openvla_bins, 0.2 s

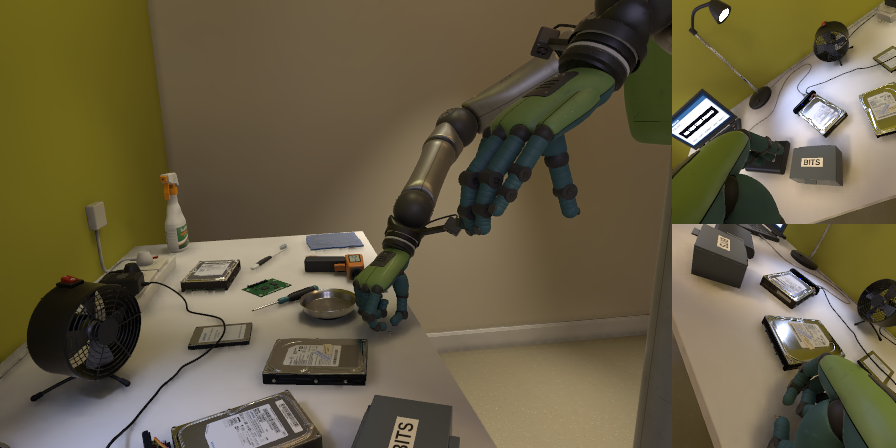R 89 180 787, 9 99 9, -76 12 -64, 5, tips 18 32 106, 18 62 108, 6 43 74, -10 40 66, -21 39 60. L 182 -12 456, 4 97 24, 96 -10 25, 96, tips 15 12 123, 21 -106 124, 4 -106 125, -13 -107 122, -28 -104 102. Camera 373, -4 -97 -24

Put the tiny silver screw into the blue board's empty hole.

128 128 128 124 173 134 15 128 128 128 128 128 128 128 128 128 128 128 128 128 128 128 128 128 128 128 128 128 255 128 128 128 128 128 128 128 128 128 128 128 128 128 128 128
